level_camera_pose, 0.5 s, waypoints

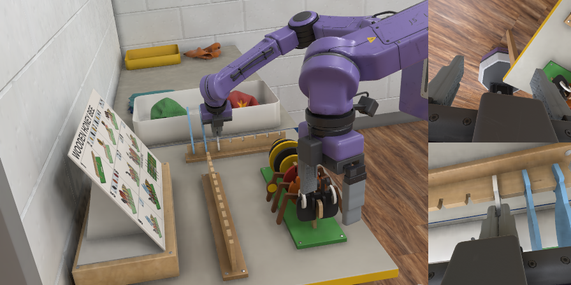R -49 603 1367, -6 89 45, -99 0 -13, 5. L 142 400 607, 0 100 0, -43 0 90, 94. Base. Camera 688, -4 42 90, 100 10 0
R488651592494589545401500487005 L536600402500600500457500590094 B500500500

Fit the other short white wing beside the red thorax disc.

R490631587495589546401500488000
